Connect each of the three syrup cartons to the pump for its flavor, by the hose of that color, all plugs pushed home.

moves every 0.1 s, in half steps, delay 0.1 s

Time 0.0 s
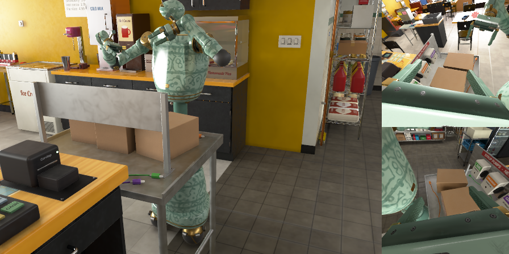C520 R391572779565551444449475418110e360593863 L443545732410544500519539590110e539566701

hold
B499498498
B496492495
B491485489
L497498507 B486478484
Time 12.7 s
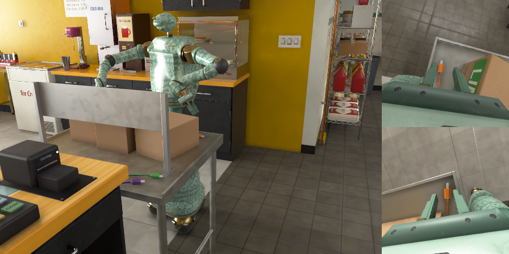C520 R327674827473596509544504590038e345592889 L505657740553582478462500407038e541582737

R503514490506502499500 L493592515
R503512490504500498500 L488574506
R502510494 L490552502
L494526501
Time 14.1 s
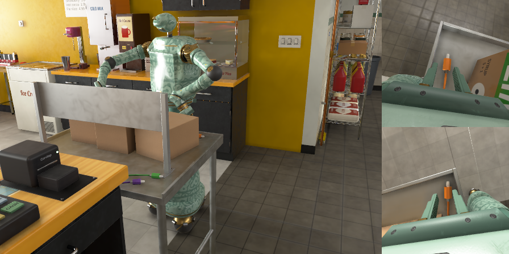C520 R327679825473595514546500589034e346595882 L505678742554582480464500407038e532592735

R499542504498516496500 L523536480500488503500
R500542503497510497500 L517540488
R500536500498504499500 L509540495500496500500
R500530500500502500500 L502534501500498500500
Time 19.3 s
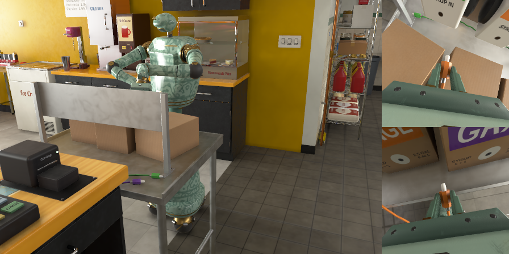C520 R404676801482588456408500539023e356600858 L421630700484583447405501530023e501587727

R583512461526500487500 L400498497500512503500
R580514454518500491500 L408498493
R566512456 L426500489
R546508465 L446498487
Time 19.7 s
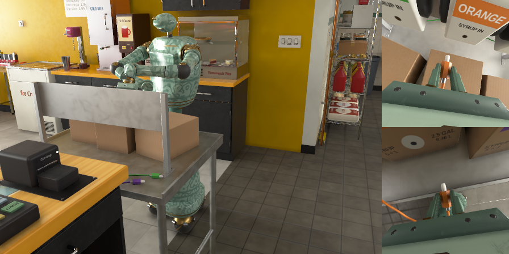C520 R420679793490596474408501539023e368600843 L400630699479584449408501540023e483587730

R523504480 L472498493
R508500493500500500500 L491498498
hold
hold
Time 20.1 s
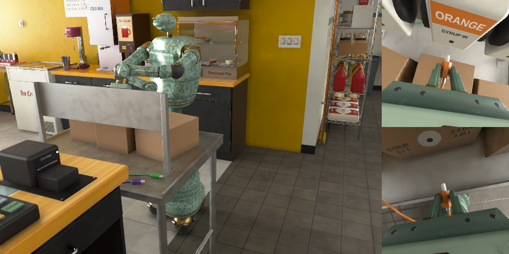C520 R426680788491596475408502539023e374601838 L392630697478583449408501540023e476587732

hold
R494500488 L497500495500500500500
R491500472 L494500488
R490500458 L491500482497502500500
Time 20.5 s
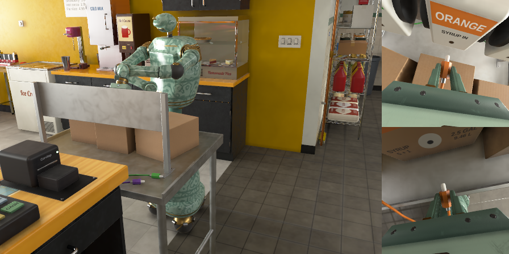C520 R425680787491596475408501539023e374601838 L392630696478583449408500540023e476587732

R489500453 L489500481
R491498460 L490500487499502502500
R494498472497500500500 L493498489
R497498485
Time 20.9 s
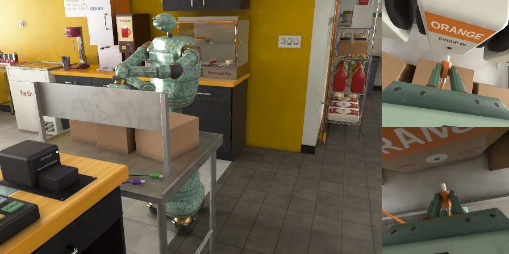C520 R423681778491597476408501539023e377601836 L390630693477583449409500541023e474587733

hold
hold
hold
hold
R495500491 L498498499
